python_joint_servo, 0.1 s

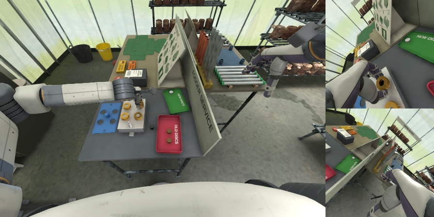R joints 98 89 -63 133 -92 89 -137, 398 -344 311, 0 0 -100, 100 0 0, 96, tips 15 -12 123, 21 106 124, 4 106 125, -13 107 122, -28 104 102. L joints 85 35 -98 113 44 -74 84, 545 78 77, 0 0 -100, -100 4 0, 34, tips 16 -19 124, 24 -69 125, 6 -68 125, -10 -43 56, -22 -41 51. Torso joints 632. Base. Head -6 52. Camera 125 -8 557, 61 -6 -79, -10 -99 0
right.servo_j([1.704, 1.555, -1.098, 2.313, -1.604, 1.547, -2.385])
right.gripper.move(0.096)
right.move_thumb(0.015, -0.012, 0.123)
right.move_index(0.021, 0.106, 0.124)
right.move_middle(0.004, 0.106, 0.125)
right.move_ring(-0.013, 0.107, 0.122)
right.move_little(-0.028, 0.104, 0.102)
left.servo_j([1.477, 0.612, -1.713, 1.965, 0.768, -1.300, 1.469])
left.gripper.move(0.034)
left.move_thumb(0.016, -0.019, 0.124)
left.move_index(0.024, -0.069, 0.125)
left.move_middle(0.006, -0.068, 0.125)
left.move_ring(-0.010, -0.043, 0.056)
left.move_little(-0.022, -0.041, 0.051)
torso.move(0.632)
base.move(0.000, 0.000, 0.000)
head.move(-0.102, 0.909)

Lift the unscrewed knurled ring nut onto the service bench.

right.servo_j([1.703, 1.556, -1.098, 2.313, -1.604, 1.546, -2.385])
left.servo_j([1.487, 0.610, -1.704, 1.965, 0.783, -1.309, 1.462])
left.gripper.move(0.019)
left.move_thumb(0.017, -0.035, 0.121)
left.move_index(0.023, -0.059, 0.123)
left.move_middle(0.006, -0.061, 0.123)
left.move_ring(-0.010, -0.043, 0.055)
left.move_little(-0.021, -0.041, 0.051)
